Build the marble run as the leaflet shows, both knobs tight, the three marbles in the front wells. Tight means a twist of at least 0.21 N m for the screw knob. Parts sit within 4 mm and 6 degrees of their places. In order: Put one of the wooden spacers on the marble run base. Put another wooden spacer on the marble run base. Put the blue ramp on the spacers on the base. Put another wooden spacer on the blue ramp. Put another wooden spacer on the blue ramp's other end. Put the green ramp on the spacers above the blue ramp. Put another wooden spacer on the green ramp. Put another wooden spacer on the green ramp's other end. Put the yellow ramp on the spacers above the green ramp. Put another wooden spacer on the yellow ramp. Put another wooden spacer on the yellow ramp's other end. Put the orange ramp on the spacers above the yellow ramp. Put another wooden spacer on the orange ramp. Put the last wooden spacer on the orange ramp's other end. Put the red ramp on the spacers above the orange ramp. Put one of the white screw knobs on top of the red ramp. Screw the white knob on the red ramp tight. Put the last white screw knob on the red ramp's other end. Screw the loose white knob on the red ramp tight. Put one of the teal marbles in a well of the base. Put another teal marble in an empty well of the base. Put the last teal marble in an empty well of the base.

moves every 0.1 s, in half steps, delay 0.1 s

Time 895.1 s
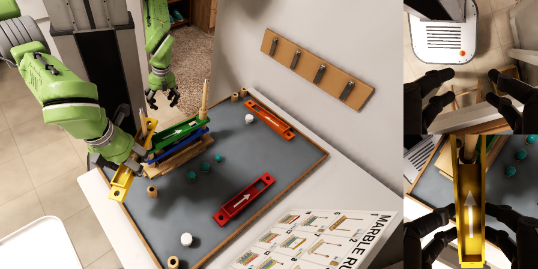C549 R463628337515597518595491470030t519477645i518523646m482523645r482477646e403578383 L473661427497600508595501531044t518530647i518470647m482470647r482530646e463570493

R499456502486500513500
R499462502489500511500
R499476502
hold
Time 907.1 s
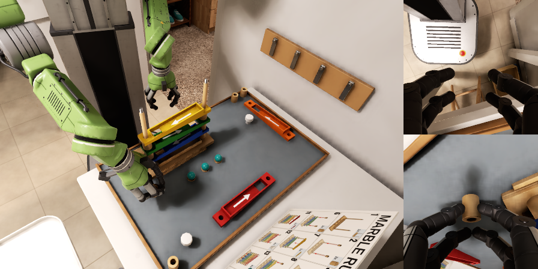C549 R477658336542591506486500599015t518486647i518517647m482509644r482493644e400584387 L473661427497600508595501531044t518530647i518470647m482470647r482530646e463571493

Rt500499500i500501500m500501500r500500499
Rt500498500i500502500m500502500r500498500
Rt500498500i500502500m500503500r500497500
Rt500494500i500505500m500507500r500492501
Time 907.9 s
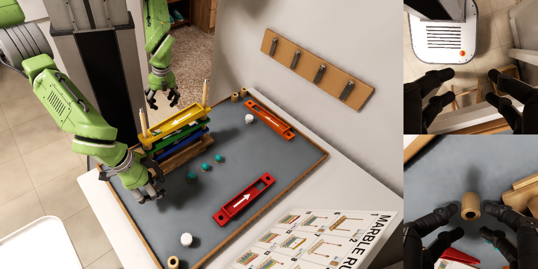C549 R477658336542591506486500599036t518474647i518526647m482522646r482480645e400584387 L473661427497600508595501531044t518530647i518470647m482470647r482530646e463571493

hold
hold
Rm500501500
hold
Rr500499500
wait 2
R501500502
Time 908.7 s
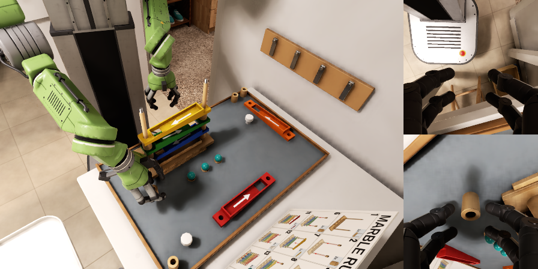C549 R477658336542591506486500599040t518472647i518528647m482528646r482472646e400584387 L473661427497600508595501531044t518530647i518470647m482470647r482530646e463571493

R505500504501498498500t500504499i500497500m500498500r500502500
Rt500509499i500491500m500492500r500508500
R500498500500500500500t500513500i500488500m500488500r500511500
Ri500490500m500489500r500511500
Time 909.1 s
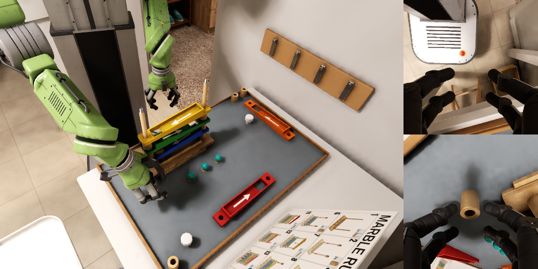C549 R478658337542590506485500599030t518477646i518523647m482524646r482476646e400584387 L473661427497600508595501531044t518530647i518470647m482470647r482530646e463571493

R499498502t500503499i500495498m500495499r500505499
Rt500505497i500490496m500493497r500507497
Rt500509495i500484493m500488494r500512495
Rt500510496
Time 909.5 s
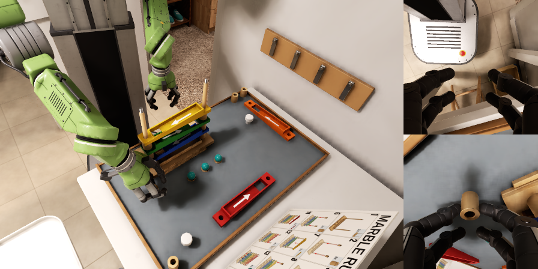C549 R478658337542591506486500599021t518482646i518518646m482514645r482486645e400584387 L473661427497600508595501531044t518530647i518470647m482470647r482530646e463571493

Rt500512496i500483494m500491497r500509497
Rm500496499
hold
hold
R498474499
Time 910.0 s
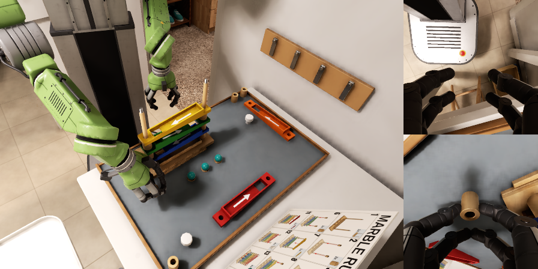C549 R478658337542591506486500599019t518482646i518518646m482506642r482493642e400584387 L473661427497600508595501531044t518530647i518470647m482470647r482530646e463571493

R498446501
R491424502500504500500
R485410502501506498500
R475400499501508498500
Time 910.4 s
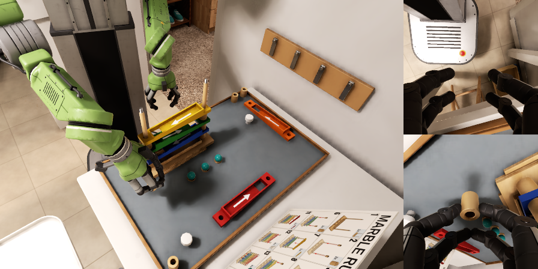C549 R477645337542590505488500599019t518482646i518518646m482506642r482493642e398584389 L473661427497600508595501531044t518530647i518470647m482470647r482530646e463571493

R469396500502508501500
R469394500501506502500
R471394500501506502500e496488499
R478396511502506501500e501488498
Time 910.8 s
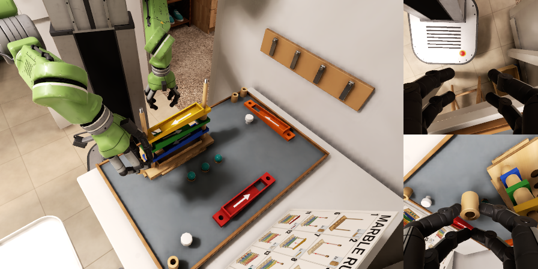C549 R471623336543590502493501600019t518482646i518518646m482506642r482493642e395582392 L473661427497600508595501531044t518530647i518470647m482470647r482530646e463571493

R491398526502506501500
R506404545502506501500
R516412561502506501500
R520420568500508500500
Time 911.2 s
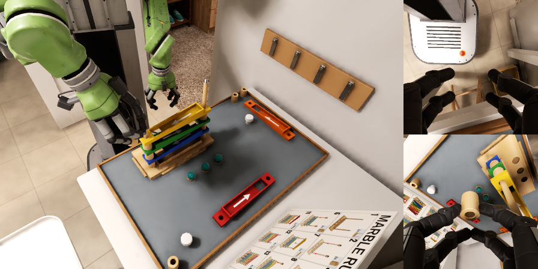C549 R470602343543590500499500600019t518482646i518518646m482506642r482493642e395579393 L473661427497600508595501531044t518530647i518470647m482470647r482530646e463570493

R518430567500506500500
R512460560502504501500
R504492547
R499504527
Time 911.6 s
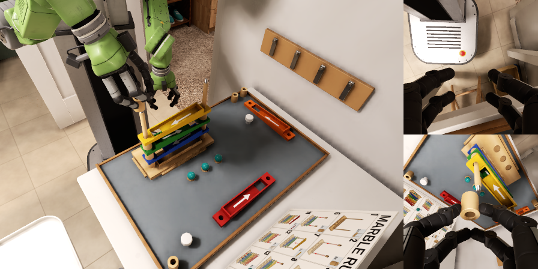C549 R473590356543590498503501600019t518482646i518518646m482506642r482493642e396575397 L473661428497600508595501531044t518530647i518470647m482470647r482530646e463570493

hold
hold
hold
hold
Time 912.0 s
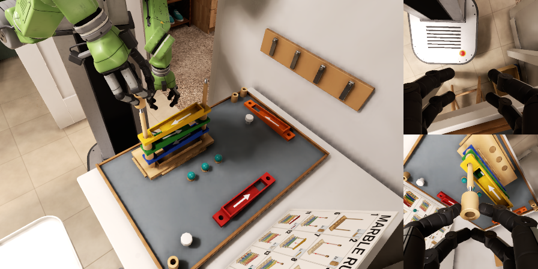C549 R473591358543590499503500600019t518482646i518518646m482506642r482493642e395575398 L473661427497600508595501531044t518530647i518470647m482470647r482530646e463570493

R498500501
R498502501
R498506501
R499510502
R499512502
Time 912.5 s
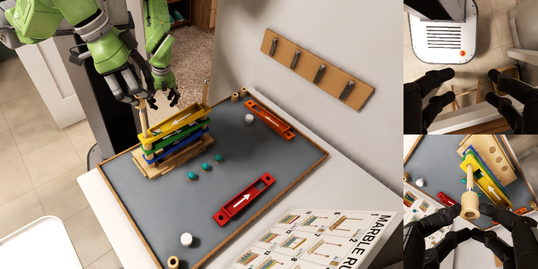C549 R473591359543590499503500600019t518482646i518518646m482506642r482493642e394575399 L473661428497600508595501531044t518530647i518470647m482470647r482530646e463570493

R498512501
R498512499
R498510499
R498506499
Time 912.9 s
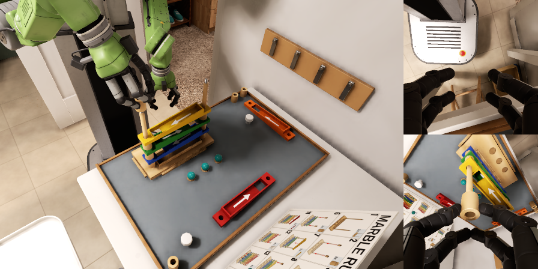C549 R473594359543590499503500600019t518482646i518518646m482506642r482493642e393577399 L473661427497600508595501531044t518530647i518470647m482470647r482530646e463570493

hold
hold
R499502502
R499518502
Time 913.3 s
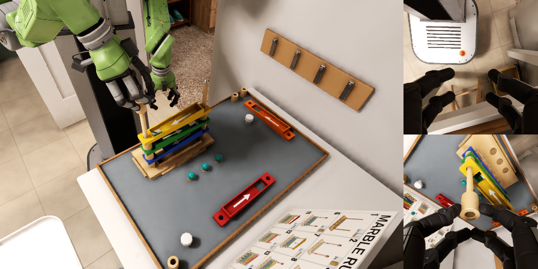C549 R473595359543590499503500600019t518482646i518518646m482506642r482493642e393577399 L473661427497600508595501531044t518530647i518470647m482470647r482530646e463570493

R500534500
R498552499
R498566499
R498574499
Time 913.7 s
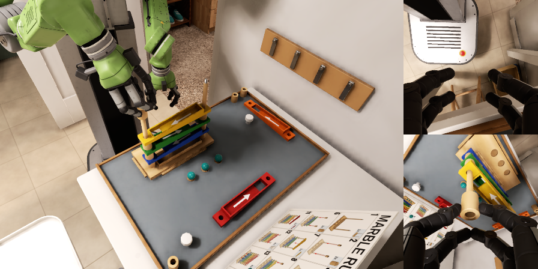C549 R473602359543590499503500600019t518482646i518518646m482506642r482493642e391580401 L473661427497600508595501531044t518530647i518470647m482470647r482530646e463570493

R498572501
R498558501
R500542500t500509497i500488496m500498499r500503499
R500522500t500503499i500496499m500499500r500501500
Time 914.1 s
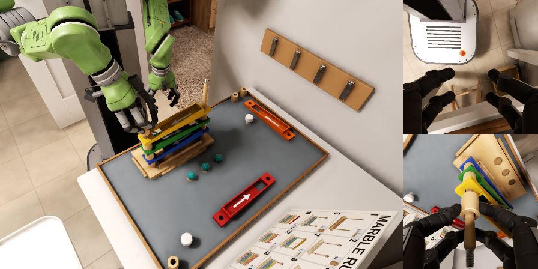C549 R473617359542591499503500600019t518482646i518518646m482506642r482493642e388584403 L473661427497600508595501531044t518530647i518470647m482470647r482530646e463570493

Rt500499500i500501500m500501500r500499500
Ri500501500m500501500r500499500
Rt500498500i500502500m500502500r500498500
Rt500498500i500502500m500503500r500497500
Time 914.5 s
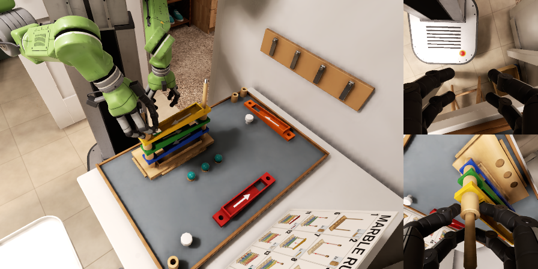C549 R473620359543590499503500600023t518481646i518520647m482507642r482492643e387584404 L473661428497600508595501531044t518530647i518470647m482470647r482530646e463570493

Rt500494500i500505500m500509501r500491501
Rt500493500i500506500m500514503r500486503
Rt500495500m500514503r500486503
Ri500503500m500511503r500490502
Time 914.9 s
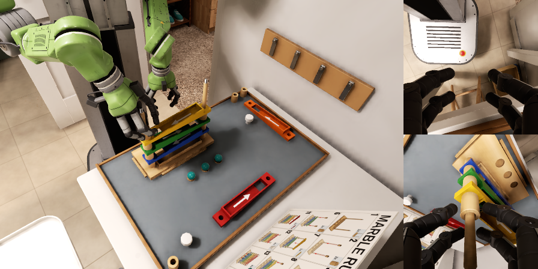C549 R473620359543590499503500600034t518474646i518524647m482517644r482482645e387584404 L473661427497600508595501531044t518530647i518470647m482470647r482530646e463570493

Ri500502500r500494501
Rm500504501
Rr500498501
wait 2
R477490502 L504480485496502499500t500498500i500503500m500503500r500498500
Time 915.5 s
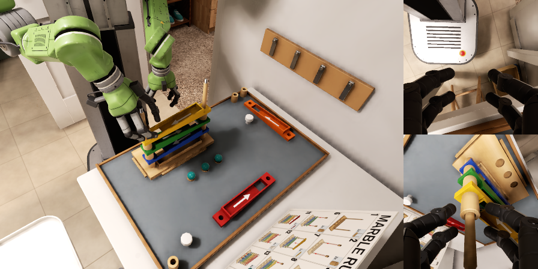C549 R473620359543590499503500600038t518473646i518527647m482526646r482473647e387584404 L473661427497600508595501531044t518530647i518470647m482470647r482530646e463570493

R453480504499502502500t500497500i500503500m500503500r500497500 L509460467492504498500t500494499i500509498m500509498r500492498
R433482508499506504500 L513440454488504497500t500498500i500503500m500503500r500497500e494506492
R423492516501512504500m500503500 L516428444487506496500i500499500m500499500r500500501e494510486
R420512525502522509500 L520420437485506496500r500503501e496510478
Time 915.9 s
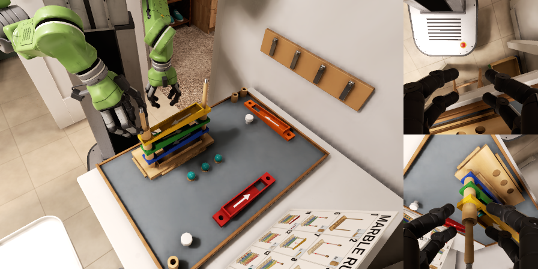C549 R463617360541591497506501600043t518471646i518529647m482529646r482471647e382584407 L476651420499600502596501528035t518527646i518475646m482475646r482526646e462571492

R426532535503530513500 L520418435485506496500e497512472
R429542540504532516500 L522418436485506496500
R429544538504534516500 L523418434485508496500
R429544538504534514500 L523420434485508496500
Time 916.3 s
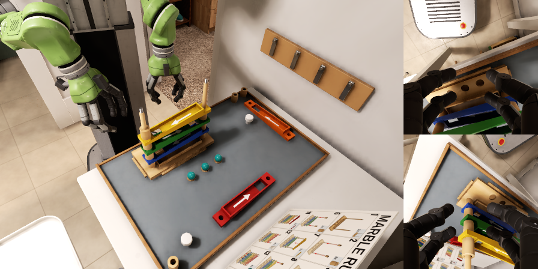C549 R446623367531595491528500596044t518470646i518530647m482530646r482470647e369584418 L480633405502599490597501523039t518527646i518473647m482472646r482528647e460573487

R429542538504534514500 L521420431485506496500
R429542538506532514500 L522426427485506496500
R429544538509532513500 L523434419484506498500
R427544538509534511500 L525450411486508498500
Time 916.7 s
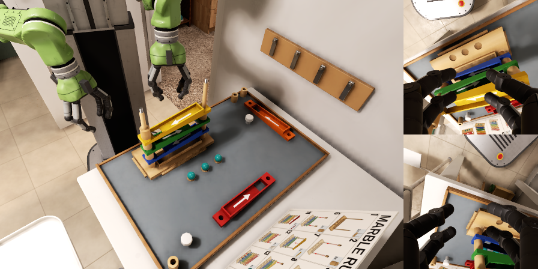C549 R430633375519597488551500586044t518470646i518530647m482530646r482470647e357581425 L485617390504598478598500518039t518528646i518473647m482472646r482528647e462577476

R430542536509534511500 L524466405486508498500
R430542536509532511500 L524484399486506498500
R429544538509532511500 L525498397488504499500
R430544536509534511500 L523512396488504499500
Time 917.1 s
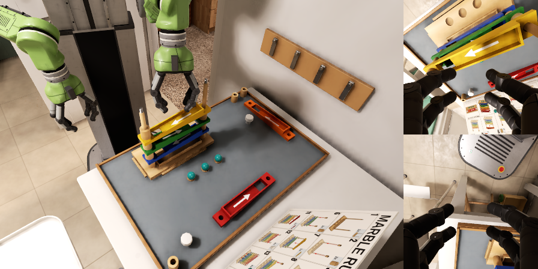C549 R414642384509599492571500571044t518470646i518530647m482530646r482470647e347577432 L491610368503595469599501513039t518528646i518473647m482472646r482528647e467581457

R428544536512534510500 L520522398488504497500
R427542538512532508500e490490551 L520526398490504497500e512506464
R429542538512532508500e500494558 L520528400490504499500
R432540535512532508500 L515532400490504499500
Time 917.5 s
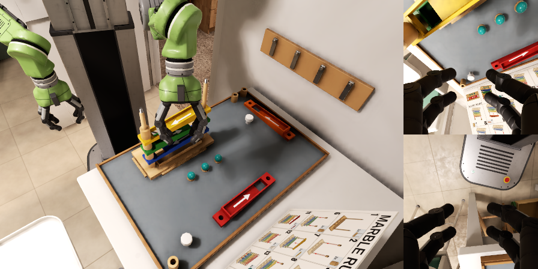C549 R398652392501600499586500551044t518470646i518530647m482530646r482470647e343573442 L495615346503592462600500510039t518528646i518473647m482472646r482528647e472583441

R437538532510530507500 L512536399486506498500
R449530527509524505500 L507544402484506498500
R464520519506516502500 L501550407484506500500
R481510509504508501500 L494556409482506499500
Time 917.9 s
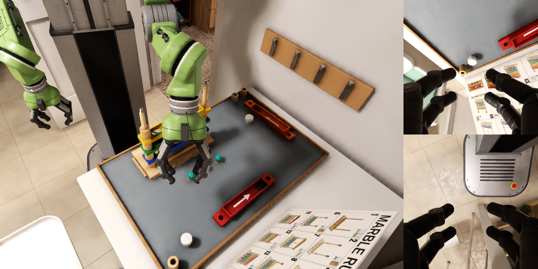C549 R386659398498600507595500532044t518470646i518530647m482530646r482470647e350571456 L497623323502589454600501505039t518528646i518473647m482472646r482528647e476584426

L489560412482506499500
R500500500 L484564417480508498500
L483566418480508498500
L485564427484506500500
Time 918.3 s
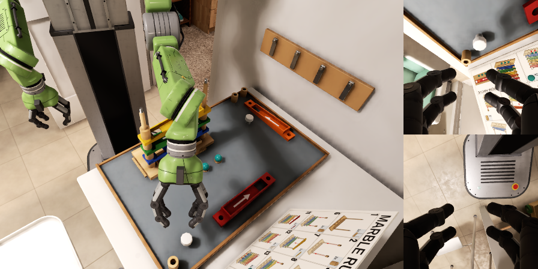C549 R385660399498600509595500530044t518470646i518530647m482530646r482470647e355571459 L495636304499582443600501500039t518528646i518473647m482472646r482528647e478585416

L488560439485504500500
L493552457490502499500
L497542472
L497524489
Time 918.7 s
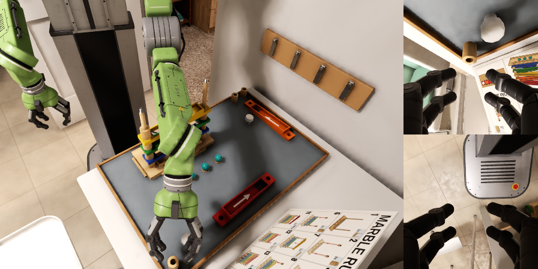C549 R385660399498600509595500530044t518470646i518530647m482530646r482470647e354571459 L493647290498577436600500497039t518528646i518473647m482472646r482528647e479583405

hold
hold
hold
L499500502
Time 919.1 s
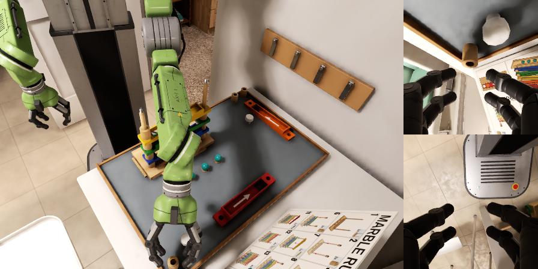C549 R385660399498600509595500530044t518470646i518530647m482530646r482470647e354571459 L493649290498577436600500497039t518528646i518473647m482472646r482528647e480582403

hold
hold
R501500502
hold
hold
